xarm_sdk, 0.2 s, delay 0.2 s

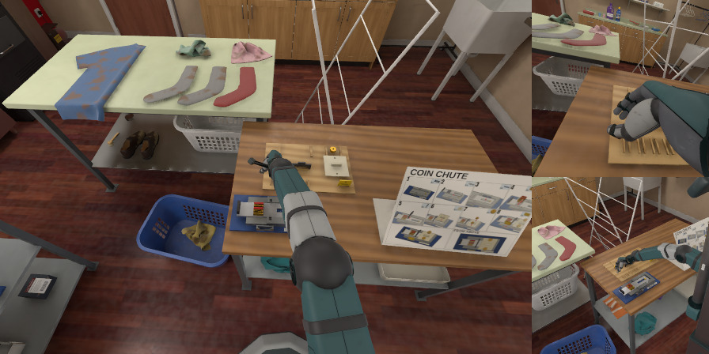R -11 807 90, -41 23 -88, 49 87 0, 21, tips 15 28 125, 21 65 126, 4 65 125. Base. Head 85 55. Camera -53 245 826, 5 57 -82, 100 -9 0
arm.set_servo_cartesian([-11.4, 807.3, 90.2, -179.8, -27.8, 150.8])
arm.set_gripper_position(190)
arm.move_thumb(15.0, 28.4, 124.7)
arm.move_index(20.7, 64.6, 125.5)
arm.move_middle(4.3, 65.1, 125.2)
base.move(0.0, 0.0, 0.0)
head.move(84.9, 54.9)

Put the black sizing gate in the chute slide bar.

arm.set_servo_cartesian([-11.9, 807.5, 90.0, -179.9, -27.8, 150.8])
arm.set_gripper_position(189)
arm.move_thumb(15.1, 28.4, 124.7)
arm.move_index(20.7, 64.8, 125.6)
arm.move_middle(4.3, 65.0, 125.3)
base.move(122.6, 6.1, 5.8)
head.move(84.8, 54.9)
